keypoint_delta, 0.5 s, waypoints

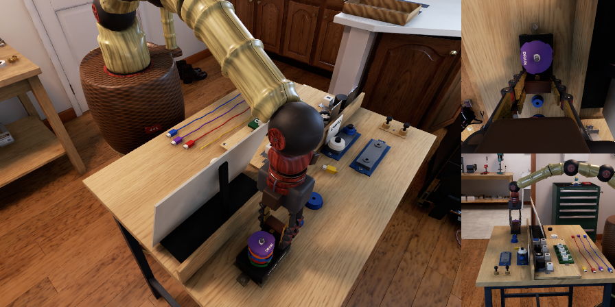R 94 541 336, 0 100 0, -74 -1 67, 47. Base. Camera 612, -1 68 73, 100 1 0

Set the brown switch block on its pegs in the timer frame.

R500504500511501490490501509 B500500500
